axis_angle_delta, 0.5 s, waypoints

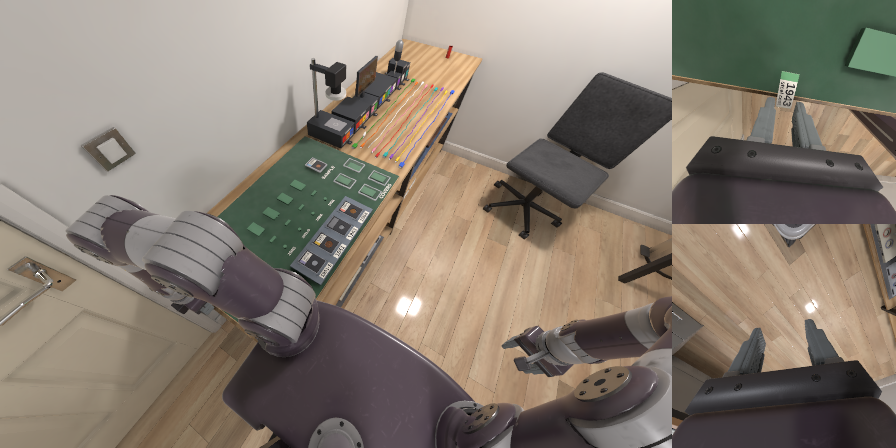R 334 -326 881, 0 0 -100, 46 89 0, 57. L -9 516 825, 0 0 -100, -2 -100 0, 27. Base. Head 31 56. Camera 1 38 1650, 48 29 -83, 52 -85 0

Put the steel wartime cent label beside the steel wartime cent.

right position: 0.0 0.0 0.0
left position: 0.2 0.1 -0.4
base: 0.0 0.0 0.0
